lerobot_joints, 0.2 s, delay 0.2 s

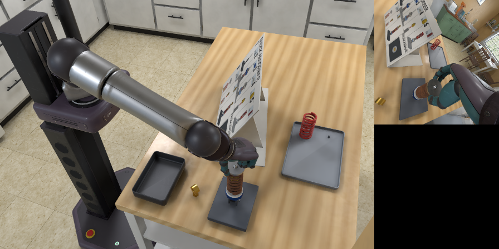R joints 46 53 40 66 6 60 -80, 636 -141 198, 0 0 -100, 55 83 0, 42, tips 15 16 124, 24 74 125, 6 74 126, -10 40 60, -21 40 54. Torso joints 748. Base. Camera 761 -677 930, -30 63 -71, 93 36 -7
{"j1.pos": 46.0, "j2.pos": 52.7, "j3.pos": 40.2, "j4.pos": 66.2, "j5.pos": 5.9, "j6.pos": 60.0, "j7.pos": -80.3, "grip.pos": 44, "thumb_x.pos": 15.3, "thumb_y.pos": 16.4, "thumb_z.pos": 124.2, "index_x.pos": 24.1, "index_y.pos": 73.7, "index_z.pos": 125.4, "middle_x.pos": 6.3, "middle_y.pos": 74.2, "middle_z.pos": 125.6, "ring_x.pos": -10.0, "ring_y.pos": 40.1, "ring_z.pos": 59.6, "little_x.pos": -21.4, "little_y.pos": 40.2, "little_z.pos": 54.2, "t1.pos": 748.5, "forward.pos": 0.0, "left.pos": 0.0, "turn_left.pos": 0.0}

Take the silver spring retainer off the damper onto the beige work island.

{"j1.pos": 44.6, "j2.pos": 49.7, "j3.pos": 39.5, "j4.pos": 64.2, "j5.pos": 6.8, "j6.pos": 60.8, "j7.pos": -74.5, "grip.pos": 29, "thumb_x.pos": 16.4, "thumb_y.pos": 34.3, "thumb_z.pos": 121.2, "index_x.pos": 22.8, "index_y.pos": 63.2, "index_z.pos": 123.5, "middle_x.pos": 6.1, "middle_y.pos": 65.4, "middle_z.pos": 123.4, "ring_x.pos": -10.0, "ring_y.pos": 41.1, "ring_z.pos": 56.6, "little_x.pos": -21.4, "little_y.pos": 41.2, "little_z.pos": 52.2, "t1.pos": 748.5, "forward.pos": -0.1, "left.pos": 0.1, "turn_left.pos": 0.0}
